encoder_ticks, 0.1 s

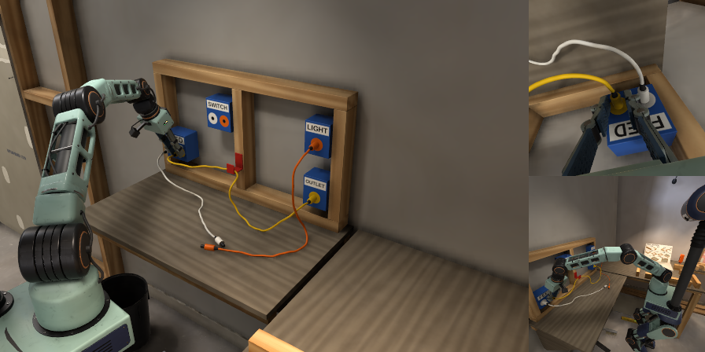R joints -49 54 -19 53 -1 51 36, 653 443 130, 47 4 -88, -10 99 -1, 28. Torso joints 299. Camera -233 -777 776, 66 60 -45, 66 -75 -1
1486,2666,1835,2650,2036,2630,2455,28,299

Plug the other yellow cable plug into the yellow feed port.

1485,2665,1834,2650,2036,2630,2455,36,299
